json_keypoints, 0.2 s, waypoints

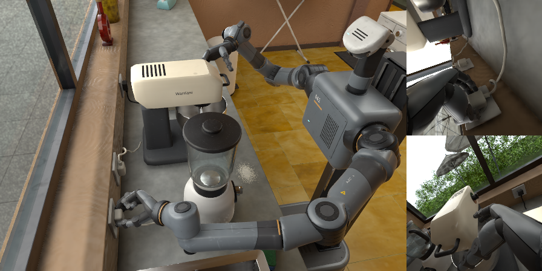R 470 -262 288, 18 90 -39, 97 -23 -7, 96, tips 17 -13 122, 29 106 123, 6 107 125, -18 107 121. L 840 211 104, 92 4 -39, -4 100 1, 36, tips 9 -20 122, 26 -73 124, 6 -72 123, -14 -43 56. Camera 693 696 829, -14 -73 -67, -98 18 1
{"right": {"points": [448.6, -370.3, 334.5, 414.0, -248.7, 292.2, 526.7, -275.1, 283.6], "thumb": [16.8, -12.7, 121.9], "index": [29.1, 106.0, 123.5], "middle": [5.6, 107.0, 124.6], "ring": [-18.0, 106.8, 121.1]}, "left": {"points": [729.4, 205.5, 151.1, 838.6, 238.7, 104.6, 840.9, 182.4, 103.9], "thumb": [9.5, -19.7, 122.4], "index": [25.9, -73.2, 124.2], "middle": [5.6, -72.0, 123.5], "ring": [-13.6, -43.1, 56.0]}}

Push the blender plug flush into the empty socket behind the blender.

{"right": {"points": [449.3, -370.1, 334.3, 414.8, -248.5, 292.0, 527.4, -274.9, 283.3]}, "left": {"points": [727.5, 205.8, 149.7, 836.1, 249.4, 103.0, 839.2, 172.4, 101.9], "thumb": [15.7, -10.7, 123.0], "index": [27.0, -82.1, 124.3], "middle": [5.6, -87.2, 124.4], "ring": [-13.6, -41.9, 61.2]}}
